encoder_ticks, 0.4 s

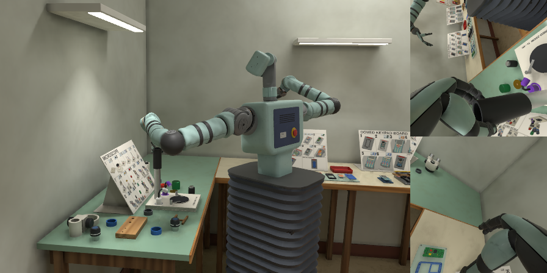R joints -49 82 80 119 128 -93 37, 303 -477 425, 0 0 -100, 100 6 0, 81, tips 13 -10 103, 18 89 104, 3 90 105. L joints 14 77 -5 114 127 -67 -71, 443 314 268, 59 -7 -81, 15 99 2, 34, tips 13 -12 104, 21 -60 105, 5 -58 105. Torso joints 279. Base. Camera -828 1377 631, 66 -73 -17, -74 -67 2
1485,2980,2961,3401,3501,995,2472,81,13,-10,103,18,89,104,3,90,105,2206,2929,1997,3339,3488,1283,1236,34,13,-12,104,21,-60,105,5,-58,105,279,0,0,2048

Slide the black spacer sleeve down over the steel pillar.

1485,2980,2961,3401,3501,995,2472,81,13,-10,103,18,89,104,3,90,105,2199,2918,1991,3337,3476,1288,1227,19,15,-34,100,18,-48,102,5,-47,101,279,0,0,2048
